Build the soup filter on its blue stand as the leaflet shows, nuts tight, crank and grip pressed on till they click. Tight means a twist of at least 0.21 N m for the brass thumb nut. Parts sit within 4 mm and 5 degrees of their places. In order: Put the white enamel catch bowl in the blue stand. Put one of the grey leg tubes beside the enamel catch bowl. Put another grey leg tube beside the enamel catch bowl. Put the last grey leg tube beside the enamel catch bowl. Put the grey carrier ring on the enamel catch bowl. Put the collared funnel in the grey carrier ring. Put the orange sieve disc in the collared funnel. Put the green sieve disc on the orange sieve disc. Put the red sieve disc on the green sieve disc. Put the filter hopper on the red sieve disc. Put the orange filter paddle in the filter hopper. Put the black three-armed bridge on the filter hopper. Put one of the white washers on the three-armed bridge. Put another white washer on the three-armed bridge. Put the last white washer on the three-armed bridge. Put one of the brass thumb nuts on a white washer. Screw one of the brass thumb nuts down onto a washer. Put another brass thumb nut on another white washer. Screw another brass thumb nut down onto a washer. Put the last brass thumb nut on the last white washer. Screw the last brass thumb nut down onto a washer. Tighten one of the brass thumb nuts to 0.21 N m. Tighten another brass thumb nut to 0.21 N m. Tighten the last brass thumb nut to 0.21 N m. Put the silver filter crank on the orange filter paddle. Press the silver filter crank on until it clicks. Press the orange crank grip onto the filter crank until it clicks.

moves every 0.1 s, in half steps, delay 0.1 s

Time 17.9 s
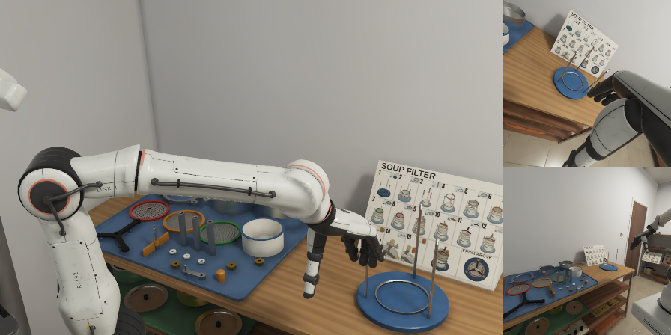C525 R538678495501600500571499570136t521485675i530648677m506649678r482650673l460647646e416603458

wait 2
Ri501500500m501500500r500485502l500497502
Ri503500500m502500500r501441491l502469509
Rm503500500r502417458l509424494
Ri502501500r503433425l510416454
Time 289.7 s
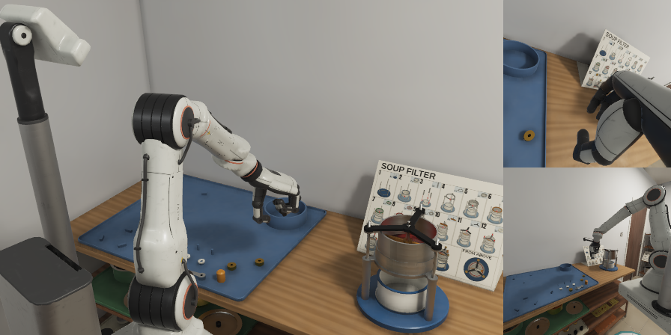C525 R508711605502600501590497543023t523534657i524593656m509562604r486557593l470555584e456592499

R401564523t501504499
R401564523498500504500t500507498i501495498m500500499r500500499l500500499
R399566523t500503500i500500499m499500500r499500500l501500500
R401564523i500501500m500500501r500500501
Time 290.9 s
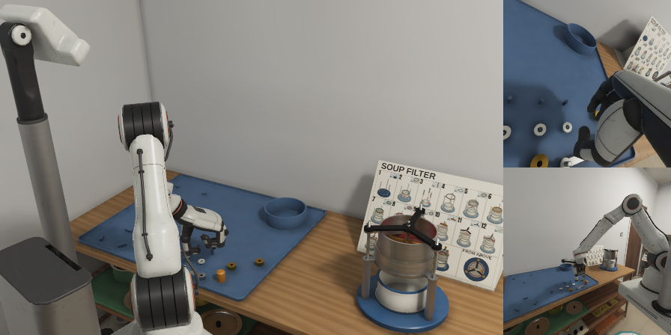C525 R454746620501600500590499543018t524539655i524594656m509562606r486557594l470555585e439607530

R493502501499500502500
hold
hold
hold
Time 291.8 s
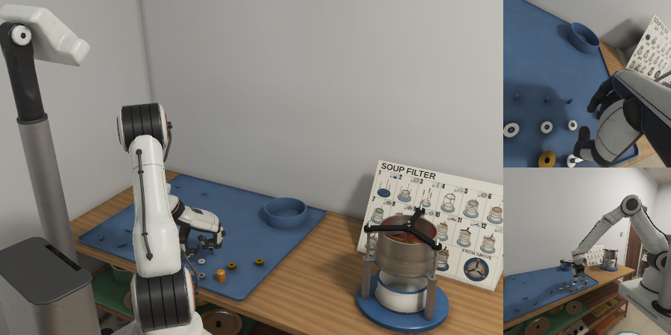C525 R453747620500600500590500543018t524539655i524594656m509562606r486557594l470555585e439607531

hold
R497506501
R493518506
R492530508
R496536505
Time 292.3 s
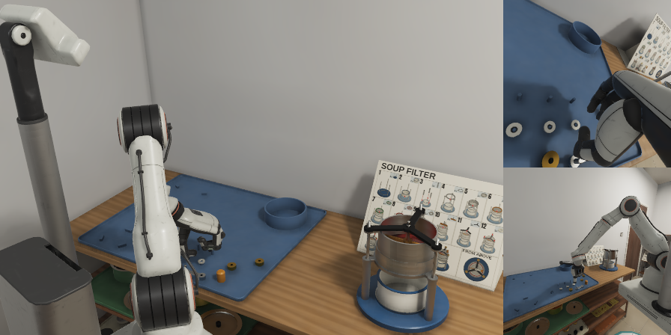C525 R452750621500600500590500543018t524539655i524594656m509562606r486557594l470555585e438609532

R497534501
R498526499
R501516498
R501510498
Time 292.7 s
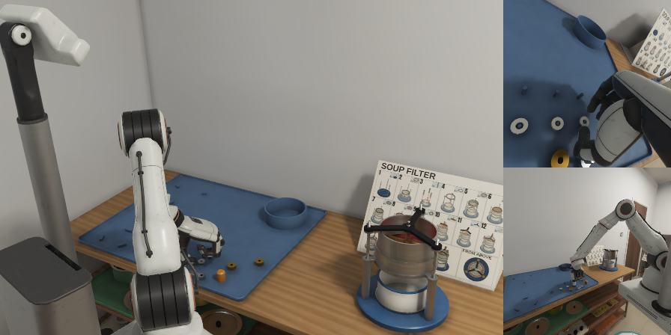C525 R451757622500600499590500543018t524539655i524594656m509562606r486557594l470555585e437613538

R501504498
hold
hold
Rt500504499i500498500
Rt500506500i500495501
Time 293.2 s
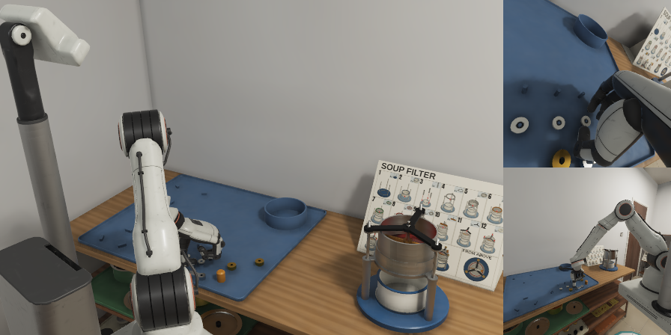C525 R452758622500600500590500543017t524540655i524594656m509562606r486557594l470555585e437614538

Ri500495500
Ri500495500
Ri501494500
Rt500501500
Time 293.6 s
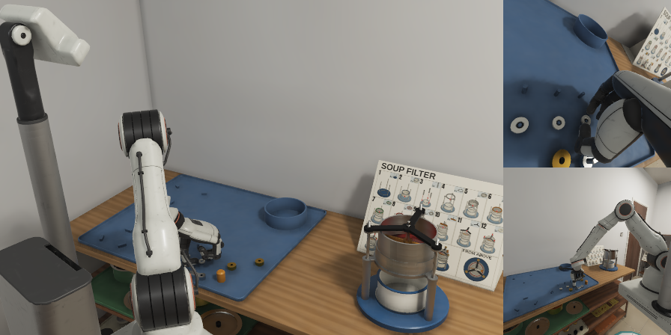C525 R452758622500600500590500543008t524545655i525588657m509562605r486557594l470555585e437614538

Rt500502500i501494500
Rt500503500i500494500
Rt500500499i500499499
Rt501502498i501498498m500500498r500500498l500500498
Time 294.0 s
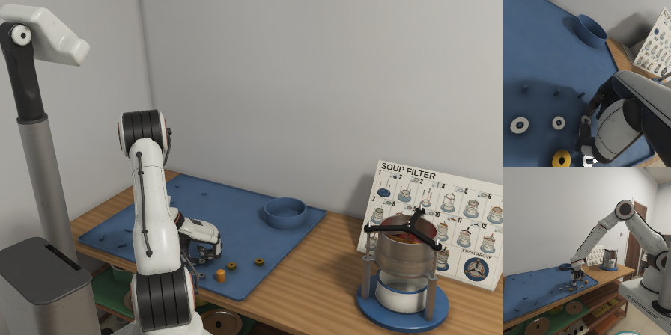C525 R452758622500600500590500543005t524546655i525584658m509562605r486557594l470555585e437614538

Rt501503498i501497498m500499495r500500496l501500496
Rt500504499i500496499r500500496
Rt500504499m500500495r500500496l501501496
Rm500500495r500500496l501501496
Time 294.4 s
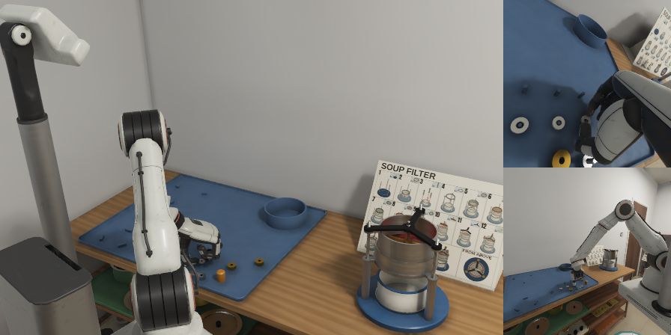C525 R451758622500600500590500543004t524546654i525583657m509561600r486557590l470556581e437614538

Ri501496498m500500496r500501496
Rm500501496r500501496l500501497
R503494497
R505488498m500502498r499502498l500501498
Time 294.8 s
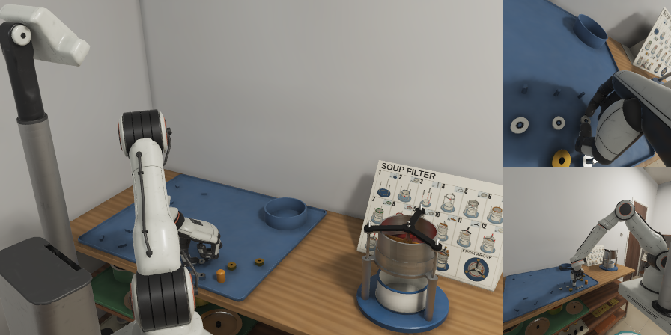C525 R452757622500600500590500543005t524546654i526582656m509562594r486557585l470557576e437613538

R508478497502498501500
R515468495t501506498i500496499m500501497r500502498l500501498
R540456489500498500500r500501497l500501498
R567446480500496500500
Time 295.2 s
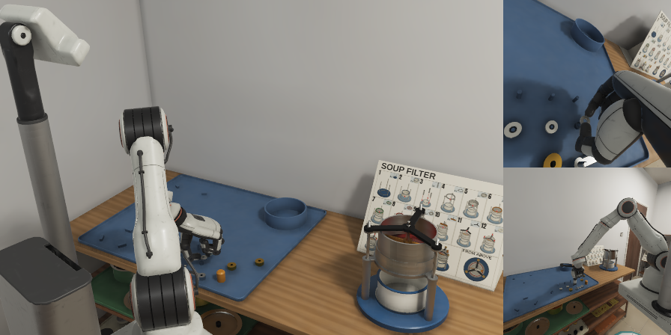C525 R454753621500600500590500544005t524547655i525582657m509563592r486559583l469558575e438611535

R588434476502494501500m500500498r499501497l500501498
R600428473501494503500
R602426474502494501500
R604424475502494501500
